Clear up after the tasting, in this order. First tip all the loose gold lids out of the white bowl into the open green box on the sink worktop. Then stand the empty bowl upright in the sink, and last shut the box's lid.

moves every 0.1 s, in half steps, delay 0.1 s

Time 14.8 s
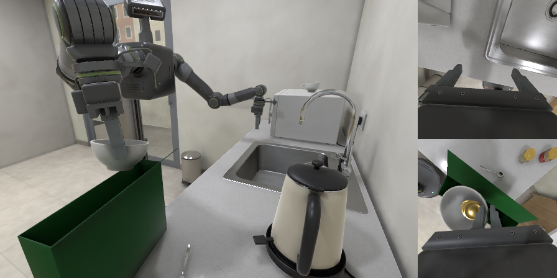C519 R461538333510600499539495408011e413502393 L575584551500600500471500404110e509546579

hold
R496498504496500501497
R496500504487500504497
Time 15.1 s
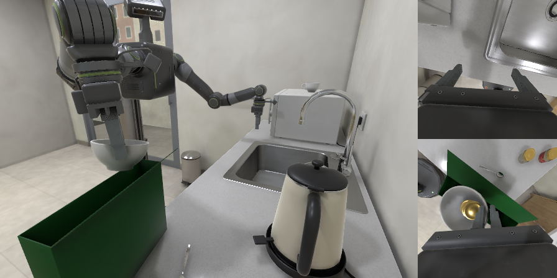C519 R461539333510600499539495408011e413502393 L575584551500600500471500404110e509546579

R496502507479500507500
R496502507474500508500
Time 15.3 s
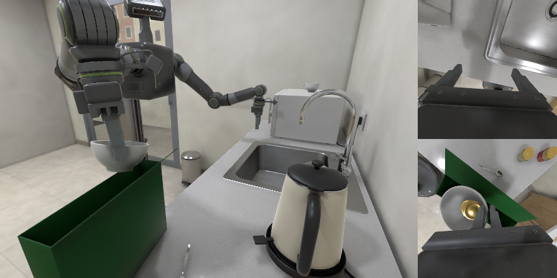C519 R460539333508599492540490409011e409503393 L576584551500600500471500404110e509546579

R496500507470500509500
R497496506467500509500
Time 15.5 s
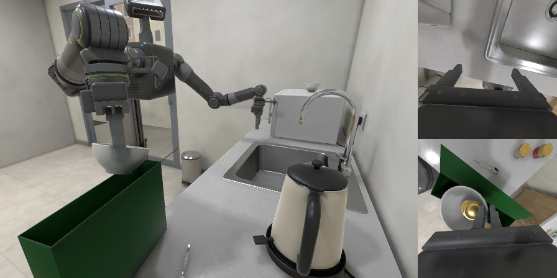C519 R460540334504598482540481410011e404504393 L575584551500600500471500404110e509546579

R497492506466500511500
R497490506466500511500
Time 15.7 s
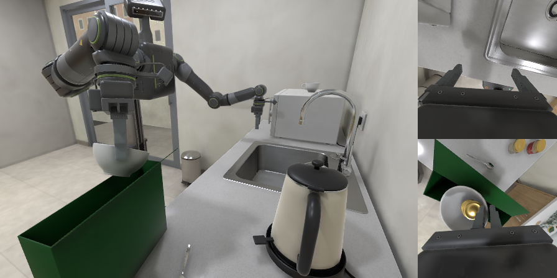C519 R460540334501595469541471413011e401504393 L575584551500600500471500404110e509546579

R498488507466500511500
R498484507467500512500
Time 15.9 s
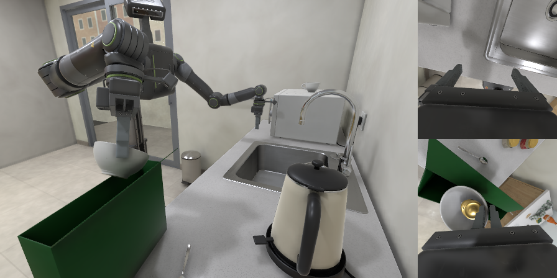C519 R460539334498591459542464417011e399505393 L575584551500600500471500404110e510546579

R497484508467502512500
R497486508466500511500
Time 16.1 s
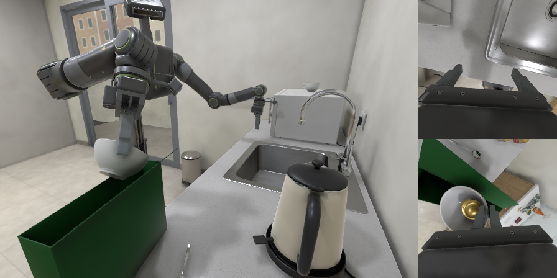C519 R461537334493583445544453424011e398508394 L575584551500600500471500404110e510546579

R498486510466500511500
R498486510466500511500
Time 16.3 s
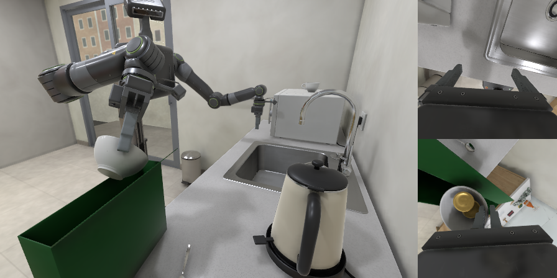C519 R461536335490575434546445431011e398511395 L575584551500600500471500404110e509546579

R500486511467500512500
R500486511469500511500
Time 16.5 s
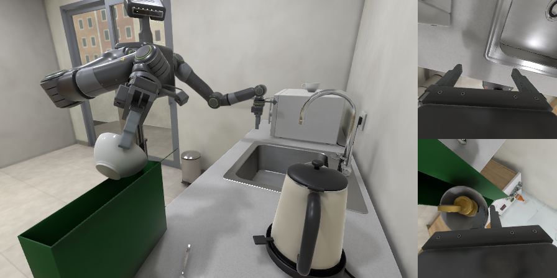C519 R461535336487565425549438438011e399516396 L575584551500600500471500404110e509546579

R500486511470500509500
R498488510472500508497
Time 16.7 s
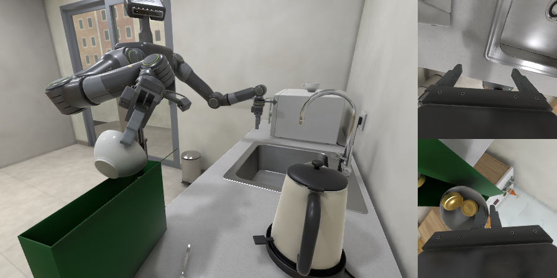C519 R461534337485555418551433446011e399520398 L575584551500600500471500404110e509546579

R498488510473500510497
R500488511473500510497
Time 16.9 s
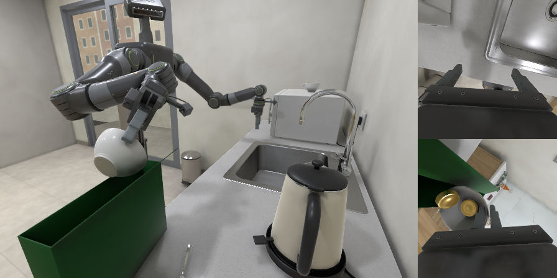C519 R461533337483545413553430453011e400525399 L575584551500600500471500404110e509546579

R500490511474502508497
R500490511474500508500
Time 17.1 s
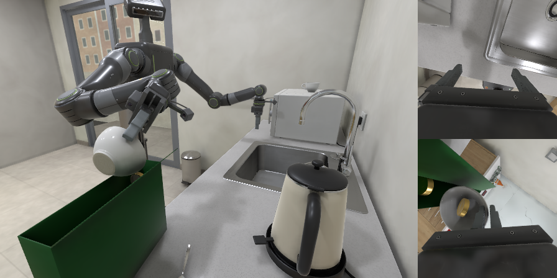C519 R462532338482536408556427460011e401530402 L575584551500600500471500404110e509546579

R501490513473500510497
R500492511473500510500
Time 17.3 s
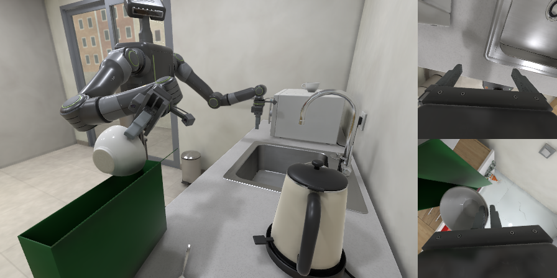C519 R462531339481526405558425468011e402534404 L575584551500600500471500404110e509546579

R500494511472500508500
R500494511474500508500
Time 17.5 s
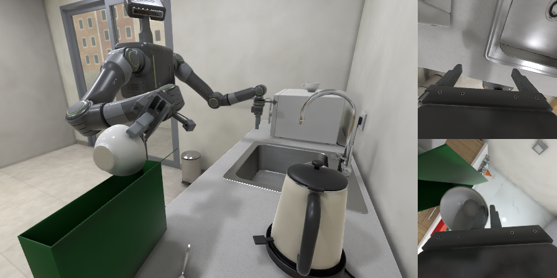C519 R462531340480516403561424475011e402539407 L575584551500600500471500404110e509546579

R500496511479500507500
R498496510483500505497
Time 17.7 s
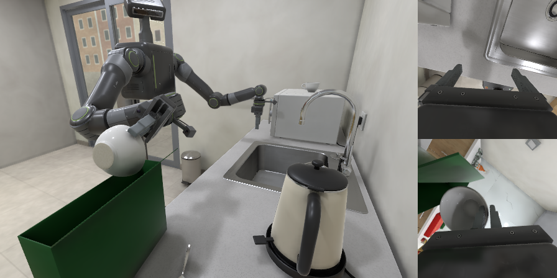C519 R463531341480506402563424482011e403543410 L575584551500600500471500404110e509546579

R498496507487500504497
R499496504491500503497
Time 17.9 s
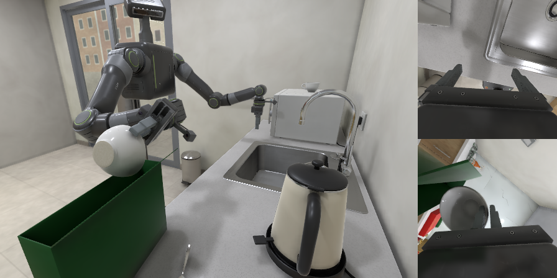C519 R463531342480500402564424487011e403544411 L575584551500600500471500404110e509546579

R499496504496500501497
R499496504499500501497
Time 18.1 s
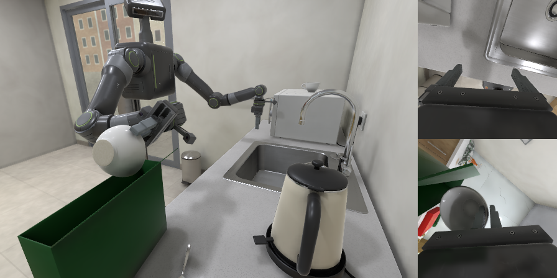C519 R463531342480497402565425488011e403545411 L575584551500600500471500404110e509546579

R499496504500500500497
R499496504499500499497
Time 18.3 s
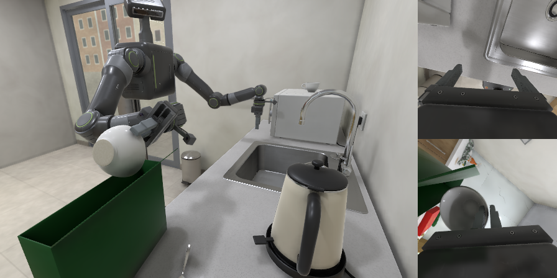C519 R463531342480497402565425488011e403545412 L575584551500600500471500404110e509546579

R497496503499500499497
R497496503
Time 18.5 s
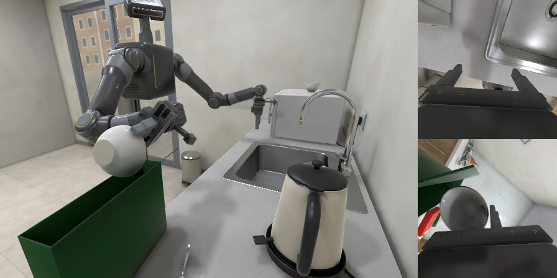C519 R463531342480497402564424489011e403545412 L575584551500600500471500404110e509546579

R497490500
R499482493500502497500 L497496503
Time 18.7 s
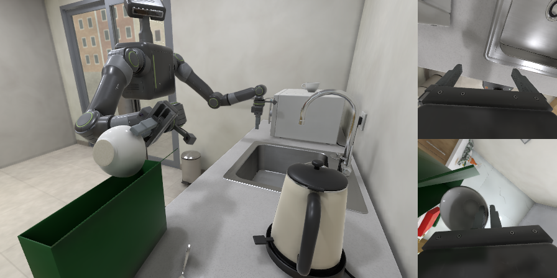C519 R463530342480497402564424489011e403545411 L575584551500600500471500404110e509546579

R503470483503506492500 L497494503499500499500
R509454472506510486500 L500494503
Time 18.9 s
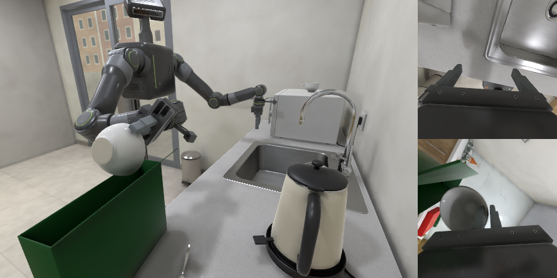C519 R463528340477499403561422486011e405543409 L575583551501600500471500404110e509546579

R520442466509512480497 L500494503500500497500
R534436467510514476497 L500492503499500496500
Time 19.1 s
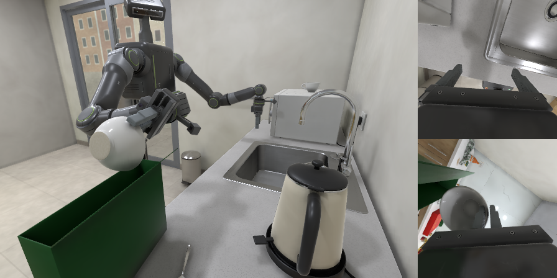C519 R466522335473505404555419481011e411538406 L576583551502600500471500404110e509546579

R548442478509516475497 L499490504499500496500
R562454495509516472500 L499486504499500496500
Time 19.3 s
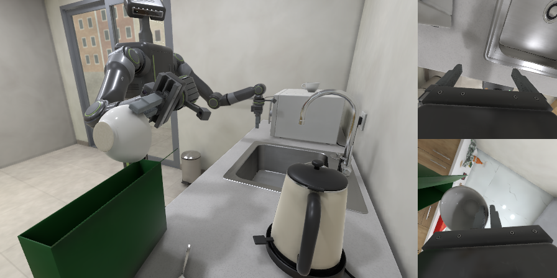C519 R471516332468512406545415474011e423534405 L576582551503600499471500404110e509547580

R573470512510516470500 L499486504497500494500
R576488526512516472500 L500484503497500494500
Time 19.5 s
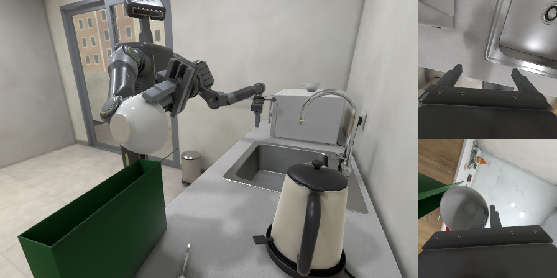C519 R479513332464520409533411467011e436531407 L576580551505600499471500404110e508548580

R576502538510516473500 L500484503497500494500
R573514546509518472500 L499482501497500494500
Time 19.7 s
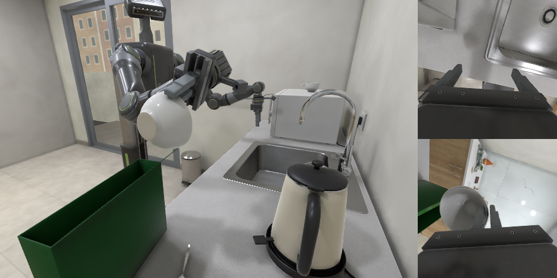C519 R488513336460528413521410462011e448528411 L576579551508600498471500404110e508548581

R570522552510518470500 L497480503499500493500
R567528555512516472500 L499480501497500491500
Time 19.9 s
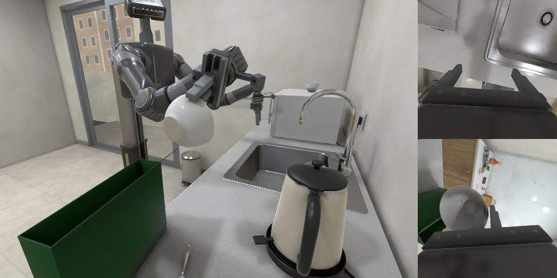C519 R496516342458536417508410457011e458525415 L576577551510599497471501404110e508548581

R564532557512516472500 L499480501496500493500
R561536560510516470500 L500478503496500493500
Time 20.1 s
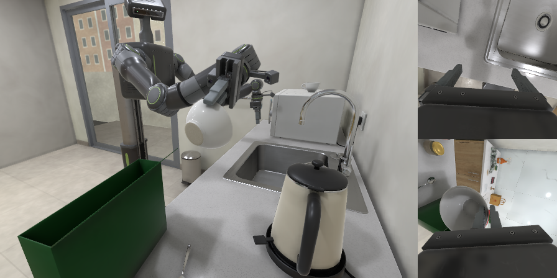C519 R504520348457545422495412452011e465522419 L576575550513599496471500404110e507549581

R561540563510516470500 L500478503497500491500
R559544566512516472500 L499478501497500491500
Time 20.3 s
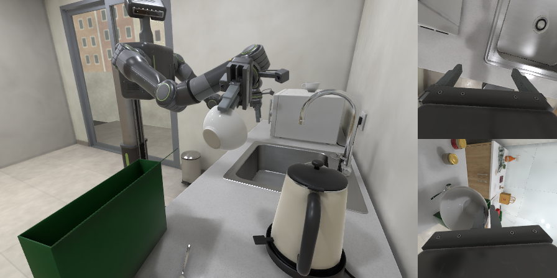C519 R509523353457551425485414450011e468521422 L577573550515599495471500404110e507549582

R557546567513516470500 L499476501497500491500
R556548569513518470500 L500476503497500491500
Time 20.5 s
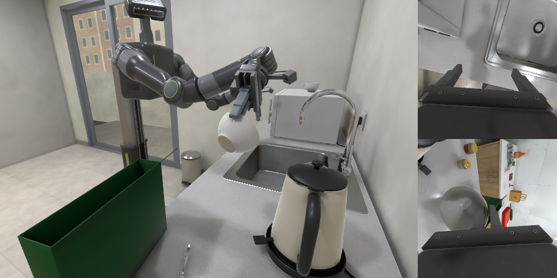C519 R518530361459561432470421447011e475517428 L577570550520598494471500404110e507550582

R554548570512518472500 L500478503497500491500
R554550570510516470500 L500478503497500491500
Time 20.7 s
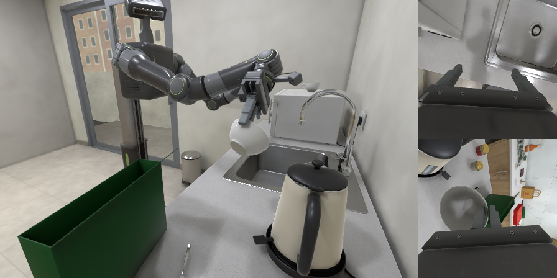C519 R525536369462568438458427446011e479515432 L577567550523597493471500404110e507550583

R553554571510516470500 L500476503497500491500
R551556573512516472500 L499476501497500491500
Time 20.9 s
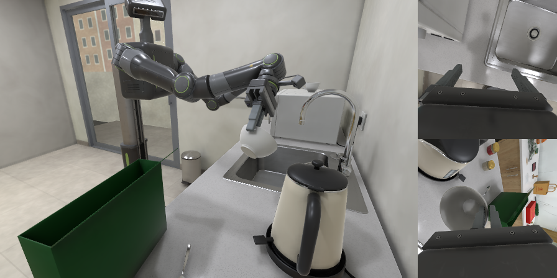C519 R531543377466575443446435446011e482514435 L577565550526596492471500404110e506550583

R549554573512516472500 L500478500497500491500
R547556574512518472500 L500478500497500491500
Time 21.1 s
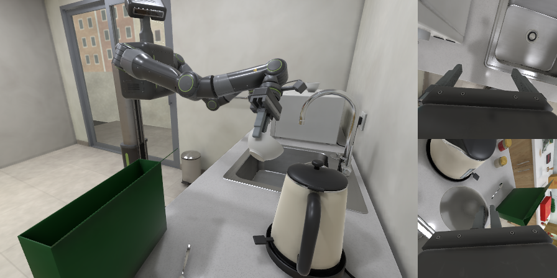C519 R537549384471581449437444447011e484514439 L578562550529595491471500404110e506550583

R544558574512516472500 L499478501497500491500
R544556574510516470500 L500480503497500491500
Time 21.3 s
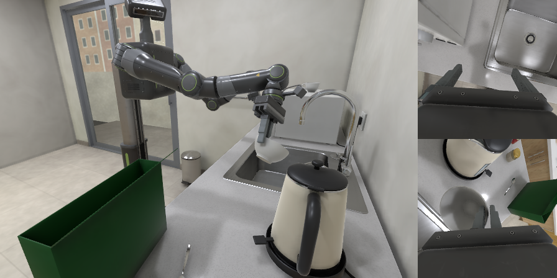C519 R543556392477586454428453449011e486514442 L578560550532594490471500404110e506550584

R541558574512516472500 L500480503497500494500
R540558576512516472500 L499478501497500494500
